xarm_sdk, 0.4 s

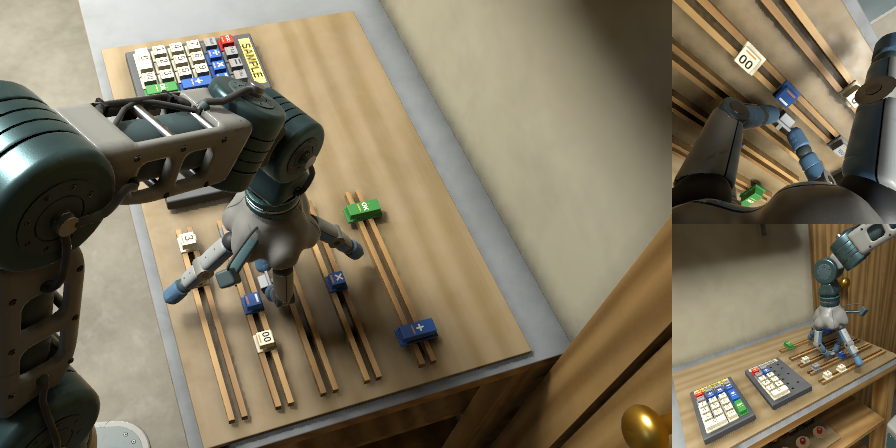R 455 156 43, 0 0 -100, -24 97 0, 21, tips 0 -21 157, 118 0 143, 0 19 157, -114 0 146. Camera 406 -336 865, 14 56 -82, 99 -10 10
arm.set_servo_cartesian([455.3, 155.7, 43.1, 179.9, 0.0, -166.2])
arm.set_gripper_position(109)
arm.move_thumb(0.0, -20.9, 157.4)
arm.move_index(118.3, 0.0, 143.3)
arm.move_middle(0.0, 18.7, 157.4)
arm.move_ring(-114.0, 0.0, 146.4)

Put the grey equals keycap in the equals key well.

arm.set_servo_cartesian([460.6, 156.1, 37.8, 179.9, 0.2, -166.6])
arm.set_gripper_position(30)
arm.move_thumb(0.0, -18.6, 156.5)
arm.move_index(118.3, 0.0, 143.5)
arm.move_middle(0.0, 14.1, 155.5)
arm.move_ring(-113.9, 0.0, 146.5)
